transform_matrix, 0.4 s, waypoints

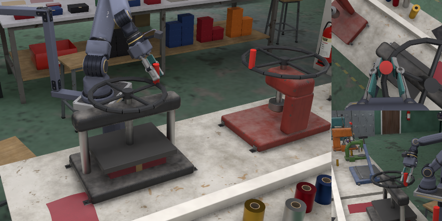R 163 272 352, 3 55 -83, 100 -7 -1, 24. Camera 1454 717 934, -84 -27 -47, -31 95 1
matrix: 0.063 0.998 0.030 0.163 0.830 -0.069 0.554 0.272 0.554 -0.010 -0.832 0.352; gripper: 0.024

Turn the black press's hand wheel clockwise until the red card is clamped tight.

matrix: 0.104 0.991 0.085 0.231 0.746 -0.134 0.652 0.330 0.657 -0.004 -0.754 0.354; gripper: 0.014
